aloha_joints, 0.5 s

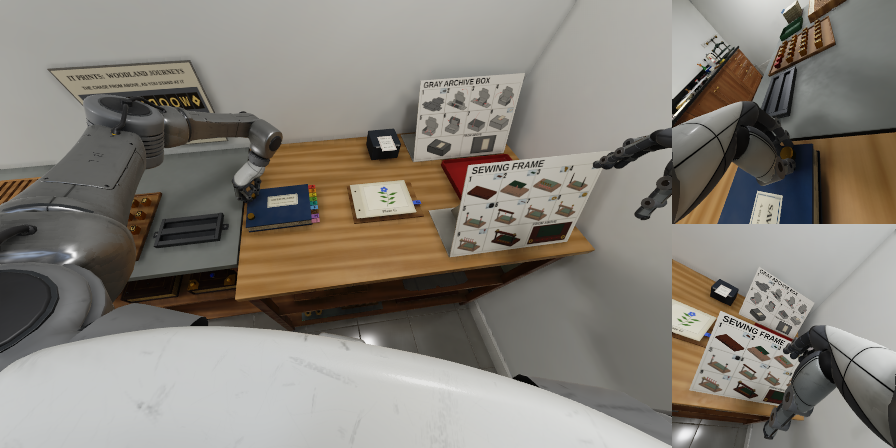R joints 7 136 -28 135 73 -18 60, 488 -466 1253, 0 0 -100, 100 0 0, 104, tips 9 -10 133, 25 112 135, 7 113 135, -11 113 131. L joints 69 49 -96 57 -93 94 -19, 598 397 932, 0 1 -100, 73 -68 0, 14, tips 16 -36 133, 26 -67 135, 6 -65 134, -11 -45 62. Torso joints 880. Base. Head 9 57. Camera 125 10 1565, 53 9 -84, 16 -99 0
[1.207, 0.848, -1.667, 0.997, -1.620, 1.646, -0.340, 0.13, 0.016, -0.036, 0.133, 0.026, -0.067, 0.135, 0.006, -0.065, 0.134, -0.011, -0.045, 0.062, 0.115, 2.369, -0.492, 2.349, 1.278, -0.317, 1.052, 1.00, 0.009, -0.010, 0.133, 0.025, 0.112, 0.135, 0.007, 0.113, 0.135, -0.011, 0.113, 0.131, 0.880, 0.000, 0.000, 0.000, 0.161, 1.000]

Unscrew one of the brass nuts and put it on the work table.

[1.067, 0.811, -1.461, 0.617, -1.236, 1.745, 0.221, 0.00, 0.018, -0.064, 0.121, 0.023, -0.052, 0.130, 0.006, -0.054, 0.129, -0.011, -0.046, 0.060, 0.118, 2.371, -0.495, 2.351, 1.279, -0.315, 1.052, 1.00, 0.009, -0.010, 0.133, 0.025, 0.112, 0.135, 0.007, 0.113, 0.135, -0.011, 0.113, 0.131, 0.880, 0.000, 0.000, 0.000, 0.160, 1.000]
